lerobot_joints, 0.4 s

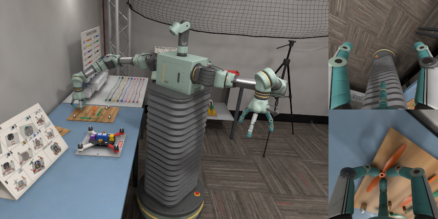R joints 61 78 -94 56 -95 70 6, 343 -695 9, 0 0 -100, -64 77 0, 18, tips 0 -18 133, 14 8 133, -15 9 133. L joints 93 110 -71 113 -138 143 -43, 204 578 305, 0 0 -100, 99 15 0, 142, tips 0 82 147, 71 -41 147, -71 -41 147. Torso joints 410. Base. Camera 1245 873 810, -71 -57 -41, -65 76 6
{"right_j1.pos": 60.6, "right_j2.pos": 77.7, "right_j3.pos": -94.0, "right_j4.pos": 56.5, "right_j5.pos": -94.8, "right_j6.pos": 69.9, "right_j7.pos": 6.2, "right_grip.pos": 13, "right_thumb_x.pos": 0.0, "right_thumb_y.pos": -17.8, "right_thumb_z.pos": 132.6, "right_index_x.pos": 13.7, "right_index_y.pos": 8.3, "right_index_z.pos": 132.8, "right_middle_x.pos": -14.8, "right_middle_y.pos": 8.7, "right_middle_z.pos": 132.6, "left_j1.pos": 92.9, "left_j2.pos": 110.0, "left_j3.pos": -70.7, "left_j4.pos": 113.4, "left_j5.pos": -138.1, "left_j6.pos": 142.9, "left_j7.pos": -42.8, "left_grip.pos": 100, "left_thumb_x.pos": 0.0, "left_thumb_y.pos": 82.0, "left_thumb_z.pos": 146.6, "left_index_x.pos": 71.1, "left_index_y.pos": -41.0, "left_index_z.pos": 146.5, "left_middle_x.pos": -71.1, "left_middle_y.pos": -41.0, "left_middle_z.pos": 146.5, "t1.pos": 410.4, "forward.pos": 0.0, "left.pos": 0.0, "turn_left.pos": 0.0}

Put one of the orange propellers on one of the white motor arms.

{"right_j1.pos": 60.4, "right_j2.pos": 77.6, "right_j3.pos": -94.0, "right_j4.pos": 56.4, "right_j5.pos": -94.7, "right_j6.pos": 69.7, "right_j7.pos": 6.2, "right_grip.pos": 6, "right_thumb_x.pos": 0.0, "right_thumb_y.pos": -18.5, "right_thumb_z.pos": 132.6, "right_index_x.pos": 7.0, "right_index_y.pos": 4.2, "right_index_z.pos": 133.0, "right_middle_x.pos": -8.2, "right_middle_y.pos": 4.6, "right_middle_z.pos": 132.8, "left_j1.pos": 92.9, "left_j2.pos": 110.0, "left_j3.pos": -70.7, "left_j4.pos": 113.4, "left_j5.pos": -138.1, "left_j6.pos": 142.9, "left_j7.pos": -42.8, "left_grip.pos": 100, "left_thumb_x.pos": 0.0, "left_thumb_y.pos": 82.0, "left_thumb_z.pos": 146.6, "left_index_x.pos": 71.1, "left_index_y.pos": -41.1, "left_index_z.pos": 146.5, "left_middle_x.pos": -71.1, "left_middle_y.pos": -41.0, "left_middle_z.pos": 146.5, "t1.pos": 410.4, "forward.pos": 0.0, "left.pos": 0.0, "turn_left.pos": 0.0}
